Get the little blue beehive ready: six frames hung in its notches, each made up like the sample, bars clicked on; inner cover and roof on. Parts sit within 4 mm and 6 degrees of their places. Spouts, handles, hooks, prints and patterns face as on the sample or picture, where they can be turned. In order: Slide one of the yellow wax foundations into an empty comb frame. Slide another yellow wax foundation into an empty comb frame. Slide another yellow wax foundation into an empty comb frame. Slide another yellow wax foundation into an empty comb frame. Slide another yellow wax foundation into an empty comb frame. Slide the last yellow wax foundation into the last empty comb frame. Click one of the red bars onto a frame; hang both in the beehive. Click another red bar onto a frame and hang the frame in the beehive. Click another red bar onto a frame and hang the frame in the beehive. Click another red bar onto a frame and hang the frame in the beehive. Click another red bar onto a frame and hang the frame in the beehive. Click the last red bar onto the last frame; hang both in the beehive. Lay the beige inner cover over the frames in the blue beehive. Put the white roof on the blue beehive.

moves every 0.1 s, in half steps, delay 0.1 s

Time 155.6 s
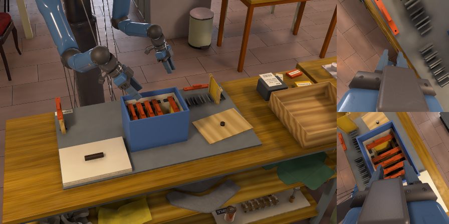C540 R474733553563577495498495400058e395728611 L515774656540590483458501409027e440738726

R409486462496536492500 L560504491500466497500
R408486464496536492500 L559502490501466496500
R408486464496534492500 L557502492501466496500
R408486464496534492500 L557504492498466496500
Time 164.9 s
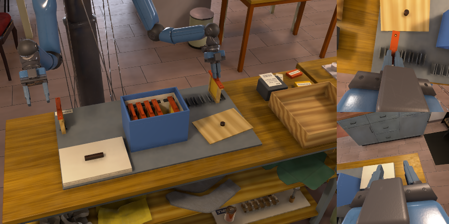C540 R384719519528554421406499467058e366739627 L569761627515587453404500471011e491733689

L456422451
L448432438
L447438430499500502500
L449440427497500500500
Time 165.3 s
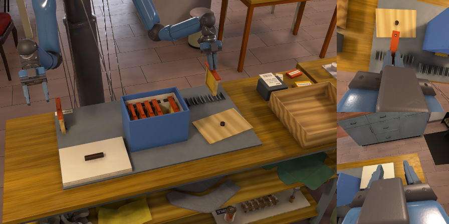C540 R383719519528554421406500467058e366739627 L560744617516587452404501471011e492731683

L451436428
L454434430
L452432429
L445438429
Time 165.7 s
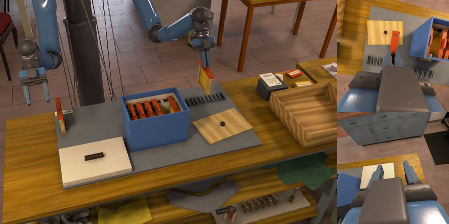C540 R383719519528554421406500467058e366739627 L550730601516586452405501470011e493727673

L437446430
L430456433
L424460434
L420464436
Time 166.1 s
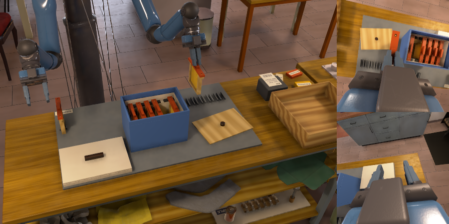C540 R383719519528554421406500467058e366739627 L536718586516586452405501470011e491722661

L418470436
L414476439
L417486441
L428520449
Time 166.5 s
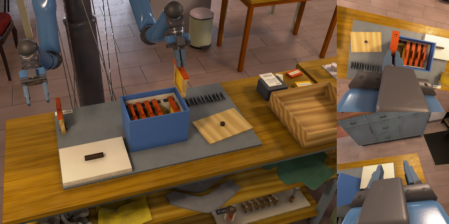C540 R383719519528554421406500467058e366739627 L518711571516586452404501470011e484717651

L445554461
L470562481
L491554496
L500530500
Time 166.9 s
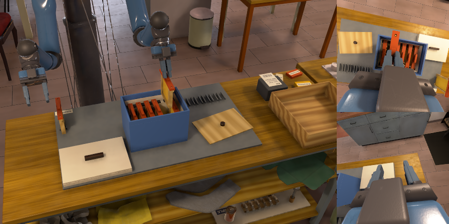C540 R383719519528554421406500467058e366739627 L505720563516586452404501470011e476719650

hold
hold
L500498500502500501500
hold
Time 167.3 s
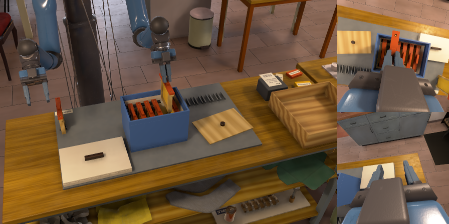C540 R383719519528554421406500467058e366739627 L505724563515586451404500471011e475721652

hold
L500500503
hold
hold
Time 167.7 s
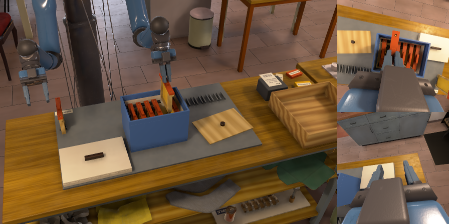C540 R383719519528554421406500467058e366739627 L505724562515586452404500471011e475721652

L500498500
hold
L498496499
hold
hold
